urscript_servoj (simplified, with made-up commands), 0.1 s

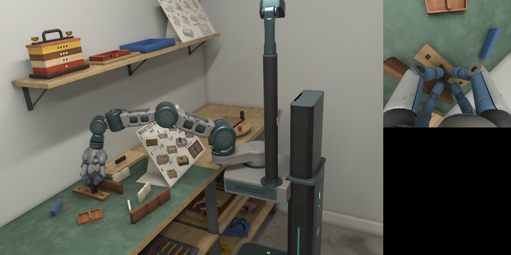R joints -43 7 55 44 0 64 37, 666 467 87, 23 17 -96, 97 -3 23, 28, tips 0 -23 158, 23 0 157, 0 24 157, -24 0 157. Torso joints 577. Base. Camera -485 1410 817, 50 -79 -35, -86 -51 -9
servoj([-0.7458, 0.1176, 0.9630, 0.7740, -0.0079, 1.1117, 0.6439])
rq_move(210)
set_thumb([0.000, -0.023, 0.158])
set_index([0.023, 0.000, 0.157])
set_middle([0.000, 0.024, 0.157])
set_ring([-0.024, 0.000, 0.157])
set_torso([0.577])
set_base([0.000, 0.000, 0.0000])

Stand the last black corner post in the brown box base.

servoj([-0.7513, 0.1267, 0.9637, 0.8311, -0.0164, 1.0475, 0.6467])
rq_move(211)
set_base([0.000, 0.000, 0.0001])
